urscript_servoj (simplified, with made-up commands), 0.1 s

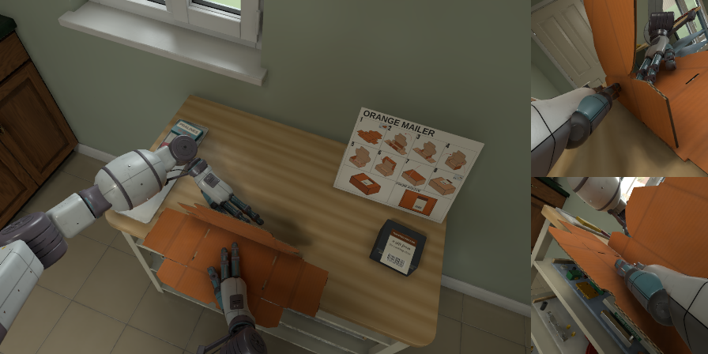R joints 25 37 -48 127 -9 -52 43, 507 -13 763, 31 16 -94, 85 40 35, 37, tips 75 127 92, 38 178 119, 7 192 123. L joints 69 31 -52 68 110 -79 -87, 720 90 800, -10 -34 -93, 25 90 -36, 34, tips 69 -130 91, 37 -177 119, 6 -190 126. Torso joints 485. Base. Camera 224 -156 1823, 55 15 -82, 34 -94 6
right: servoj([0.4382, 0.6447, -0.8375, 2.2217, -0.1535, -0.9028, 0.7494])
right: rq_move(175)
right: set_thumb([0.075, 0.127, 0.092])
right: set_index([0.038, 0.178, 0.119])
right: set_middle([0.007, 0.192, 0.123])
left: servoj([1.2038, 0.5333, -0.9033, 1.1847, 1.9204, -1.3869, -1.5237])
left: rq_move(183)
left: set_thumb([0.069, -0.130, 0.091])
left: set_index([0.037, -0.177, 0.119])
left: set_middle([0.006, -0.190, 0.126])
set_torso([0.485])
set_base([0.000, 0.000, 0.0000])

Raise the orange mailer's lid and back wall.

right: servoj([0.4694, 0.6397, -0.8526, 2.2110, -0.0982, -0.9631, 0.7265])
right: rq_move(210)
right: set_thumb([0.073, 0.128, 0.091])
right: set_index([0.038, 0.169, 0.129])
right: set_middle([0.007, 0.183, 0.133])
left: servoj([1.1582, 0.5600, -0.8972, 1.2469, 1.9206, -1.3661, -1.5220])
left: rq_move(181)
left: set_thumb([0.075, -0.129, 0.089])
set_base([0.000, 0.000, 0.0003])
